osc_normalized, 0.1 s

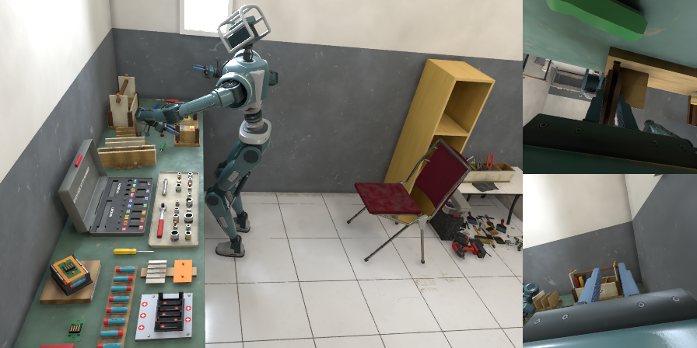R 397 -326 287, 94 29 20, 29 -96 0, 31. L 358 164 82, -83 -25 -50, 30 -96 0, 23. Base. Camera -234 2021 1143, 4 -83 -56, -99 -13 11

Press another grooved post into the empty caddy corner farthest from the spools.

[0.000, 0.000, 0.000, 0.000, 0.000, 0.000, 0.43, 0.005, 0.000, -0.011, 0.000, 0.000, 0.000, 1.00, 0.000, 0.000, 0.000]
